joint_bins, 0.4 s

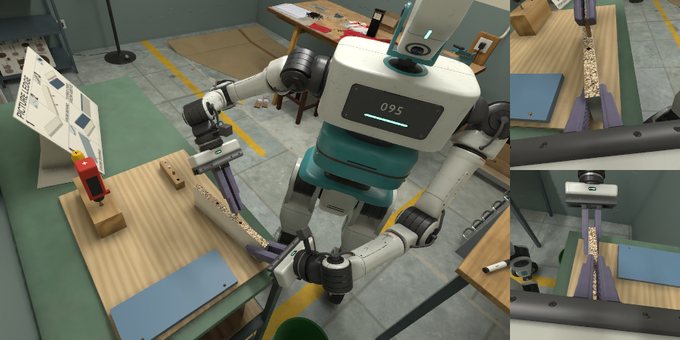R joints -23 50 32 129 -88 80 -41, 362 -280 141, 37 60 -71, 85 -53 0, 6. L joints 36 -11 -37 65 -114 83 -72, 396 -208 45, -31 -76 -58, -93 38 0, 18. Torso joints 390. Base. Camera 814 -133 757, -69 -17 -70, -34 93 10

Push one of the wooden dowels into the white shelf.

140 133 106 128 119 117 137 0 128 128 128 128 128 128 128 0 128 128 128 128
